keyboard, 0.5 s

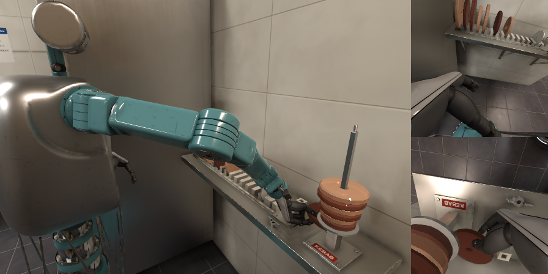R 334 453 571, 97 21 -6, -21 97 12, 0, tips 15 42 123, 15 68 125, 6 44 64. L -372 453 837, 32 65 -69, -59 -44 -68, 96, tips 15 12 123, 21 -106 124, 4 -106 125. Base. Camera 509, -1 31 95, 100 2 0

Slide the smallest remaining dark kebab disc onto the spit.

R> a12 r19 w9 i14 e1
